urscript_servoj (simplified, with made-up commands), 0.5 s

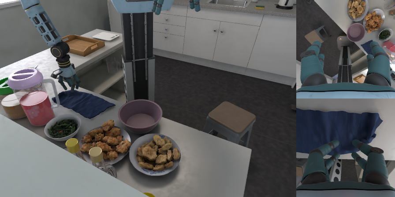R joints 22 96 -101 115 -150 22 14, 124 -439 76, 0 0 -100, -68 -74 0, 30, tips 18 -23 131, 19 23 131, -19 23 131, -19 -23 131. L joints 115 7 -95 67 -67 98 -30, 495 -5 535, 0 0 -100, 0 -100 0, 112, tips 19 66 131, 19 -66 131, -19 -66 131, -19 66 131. Torso joints 902. Camera 1120 -270 678, -77 21 -60, 27 96 -1
right: servoj([0.3800, 1.6695, -1.7623, 2.0063, -2.6262, 0.3897, 0.2422])
right: rq_move(186)
right: set_thumb([0.018, -0.023, 0.131])
right: set_index([0.019, 0.023, 0.131])
right: set_middle([-0.019, 0.023, 0.131])
right: set_ring([-0.019, -0.023, 0.131])
left: servoj([2.0025, 0.1275, -1.6589, 1.1653, -1.1635, 1.7111, -0.5223])
left: rq_move(0)
left: set_thumb([0.019, 0.066, 0.131])
left: set_index([0.019, -0.066, 0.131])
left: set_middle([-0.019, -0.066, 0.131])
left: set_ring([-0.019, 0.066, 0.131])
set_torso([0.902])

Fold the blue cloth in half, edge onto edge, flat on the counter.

right: servoj([0.4757, 1.4720, -1.6293, 2.0929, -2.4865, 0.7323, 0.3031])
right: rq_move(187)
right: set_thumb([0.018, -0.023, 0.132])
right: set_index([0.019, 0.024, 0.131])
left: servoj([2.0027, 0.1271, -1.6587, 1.1659, -1.1635, 1.7108, -0.5214])
